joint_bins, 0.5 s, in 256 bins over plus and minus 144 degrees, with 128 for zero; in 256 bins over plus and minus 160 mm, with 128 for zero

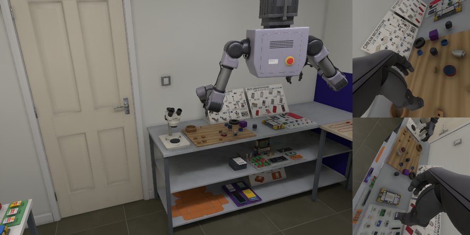R joints 11 43 125 65 -96 -61, 459 -350 1212, 34 -24 -91, 10 97 -22, 53, tips 15 13 124, 24 81 125, 5 81 125, -11 40 66, -27 38 59. L joints -1 18 102 36 -68 -32, 458 312 985, 0 2 -100, -84 55 1, 65, tips 15 -8 125, 24 -87 125, 5 -88 125, -11 -40 66, -27 -37 59. Torso joints 762. Base. Camera -1488 572 1639, 94 0 -33, -2 -100 -5

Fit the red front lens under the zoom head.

128 128 128 128 128 128 142 128 128 128 128 128 128 128 128 128 128 128 128 128 128 128 132 116 112 126 132 106 174 128 128 128 128 128 128 128 128 128 128 128 128 128 128 128 128 128 128 128
